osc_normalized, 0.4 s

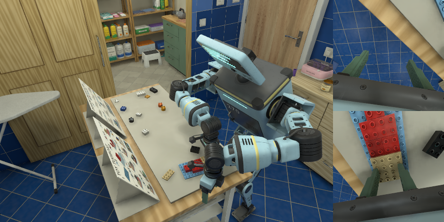R 434 107 903, -1 0 -100, -25 -97 0, 40. L 581 283 946, 1 0 -100, -92 -39 -1, 82. Base. Camera 1001 691 1764, -41 -70 -58, -84 53 -5

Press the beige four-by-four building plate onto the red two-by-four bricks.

[-0.001, 0.001, -0.102, 0.000, 0.000, 0.000, 0.27, 0.000, 0.000, 0.000, 0.000, 0.000, 0.000, -0.50, 0.000, 0.000, 0.000]
